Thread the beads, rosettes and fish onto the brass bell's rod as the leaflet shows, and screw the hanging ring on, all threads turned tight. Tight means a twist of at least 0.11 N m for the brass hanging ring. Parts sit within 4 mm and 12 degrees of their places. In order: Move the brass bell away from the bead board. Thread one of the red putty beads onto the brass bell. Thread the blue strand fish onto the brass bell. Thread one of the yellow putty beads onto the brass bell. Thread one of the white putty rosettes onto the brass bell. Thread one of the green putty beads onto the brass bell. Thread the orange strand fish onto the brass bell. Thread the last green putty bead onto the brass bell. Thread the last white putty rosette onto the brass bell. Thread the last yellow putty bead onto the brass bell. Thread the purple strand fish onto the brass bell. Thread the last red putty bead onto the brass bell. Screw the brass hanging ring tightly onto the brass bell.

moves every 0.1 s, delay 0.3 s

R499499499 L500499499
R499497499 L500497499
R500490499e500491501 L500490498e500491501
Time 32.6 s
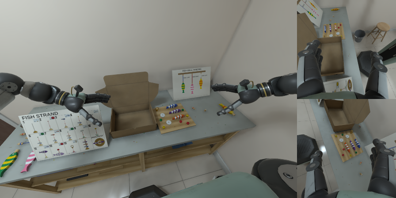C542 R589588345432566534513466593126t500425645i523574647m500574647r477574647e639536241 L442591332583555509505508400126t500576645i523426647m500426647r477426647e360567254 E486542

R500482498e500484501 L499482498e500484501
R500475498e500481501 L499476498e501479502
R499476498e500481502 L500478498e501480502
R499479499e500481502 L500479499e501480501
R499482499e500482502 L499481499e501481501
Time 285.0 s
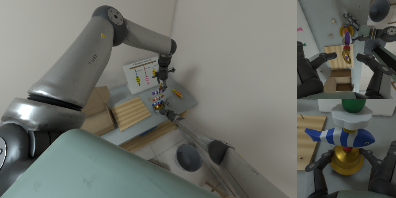C552 R521696382458549576584489553063t500458646i523603628m500539647r477603628e573614269 L520630384499600499541500409046t500533629i523397629m500469631r477398629e468526339 E523552

L499499498501444500500i500499499
L500499498501444500500i500498498
L500500498500443500500
L500500499500444500500
L500500499500444501500e502510501
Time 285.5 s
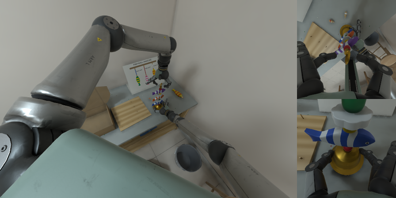C552 R521696382458549576584489553063t500458646i523603628m500539647r477603628e573614269 L520629384500600500599500483046t500533629i523399631m500469631r477398629e463533341 E523552

L500500498499444500500
L501499498500444500500e503503500
L500499499500443500500e504498499
L500499499500444500500e504499499
L500499498500443500500e504503500
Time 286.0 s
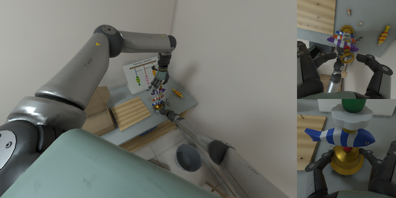C552 R521695382458549576584489553064t500458646i523603628m500539647r477603628e573614269 L520630384501600499562500579046t500533629i523399631m500469631r477398629e462537343 E523552

L501499499500444501500e504501499
L501499499500444500500e505500499
L500500499500443500500e504500499
L500499499500443500500e504500499
L500499499500445500500e505500499
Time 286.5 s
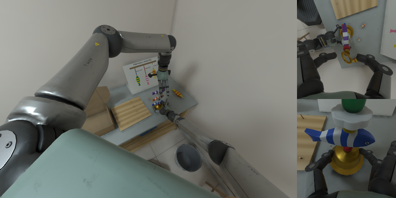C552 R521696382458549576584489553063t500458646i523603628m500539647r477603628e573614269 L521630384501600500471500596046t500533629i523399631m500469631r477398629e462537342 E523552

L500499499500444500500e506501499
L500499499500444500500e506501499
L499499499500445500500e505502500
L499500499500444500500e505503500
L499500500500443500500e506501499
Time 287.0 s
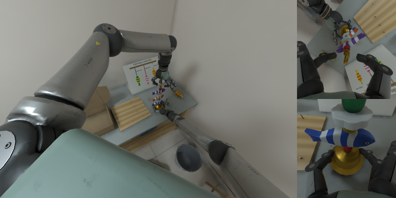C552 R521695382458549576584489553064t500458646i523603628m500539647r477603628e574614269 L521629384500600500402500519046t500533629i523399631m500469631r477398629e463536342 E523552

L500500500500444500500e506502499
L500498499501445500500e504504500
L499500498500444500500
L499500499500446500500
L499500499500455500500
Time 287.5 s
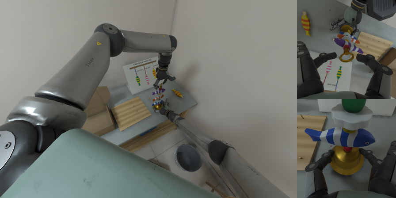C552 R521695382458549576584489553063t500458646i523603628m500539647r477603628e573614269 L521629385500600500436500423046t500533629i523399631m500469631r477398629e464536342 E523552

L500499499500470500500
L500499498500483500500e506500499
hold
L500499499500499500500
hold
